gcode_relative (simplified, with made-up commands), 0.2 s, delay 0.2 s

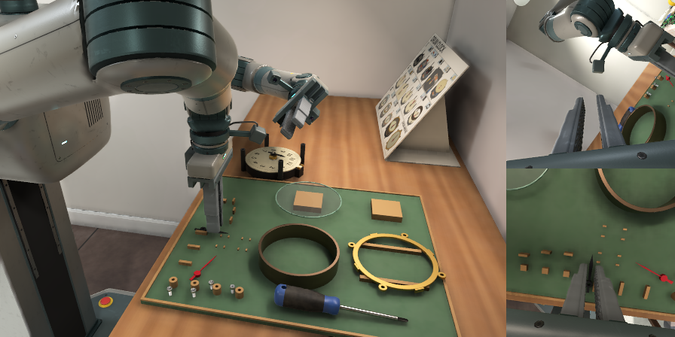R 414 -47 31, -1 0 -100, 1 -100 0, 12. L 547 51 207, 0 -100 4, -65 -3 -76, 20. Base. Camera 626 -665 508, -19 86 -48, 98 21 0

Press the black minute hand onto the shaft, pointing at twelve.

T1 G91 G1 X-0.4 Y0.1 Z-2.3
